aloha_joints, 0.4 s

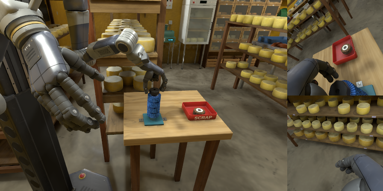R joints 1 2 -12 139 -16 -100 84, 406 -172 334, 50 47 -73, 46 -85 -23, 96, tips 15 -12 123, 21 106 124, 4 106 125, -13 107 122, -28 104 102. L joints -67 -4 52 111 -28 -88 54, 413 222 163, 0 0 -100, -73 -68 0, 59, tips 15 -10 124, 24 -84 126, 7 -84 125, -10 -40 66, -22 -39 60. Torso joints 794. Base. Camera 573 -403 485, -28 83 -48, 95 33 2
[-1.176, -0.064, 0.911, 1.933, -0.488, -1.528, 0.951, 0.62, 0.015, -0.010, 0.124, 0.024, -0.084, 0.126, 0.007, -0.084, 0.125, -0.010, -0.040, 0.066, -0.022, -0.039, 0.060, 0.014, 0.037, -0.216, 2.429, -0.272, -1.737, 1.460, 1.00, 0.015, -0.012, 0.123, 0.021, 0.106, 0.124, 0.004, 0.106, 0.125, -0.013, 0.107, 0.122, -0.028, 0.104, 0.102, 0.794, 0.000, 0.000, 0.000]

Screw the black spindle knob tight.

[-1.176, -0.065, 0.909, 1.938, -0.485, -1.534, 0.949, 0.62, 0.015, -0.010, 0.124, 0.024, -0.085, 0.125, 0.007, -0.084, 0.125, -0.010, -0.040, 0.066, -0.021, -0.039, 0.060, 0.012, 0.035, -0.217, 2.433, -0.276, -1.738, 1.461, 1.00, 0.015, -0.012, 0.123, 0.021, 0.106, 0.124, 0.004, 0.106, 0.125, -0.013, 0.107, 0.122, -0.028, 0.104, 0.102, 0.794, 0.000, 0.000, 0.000]
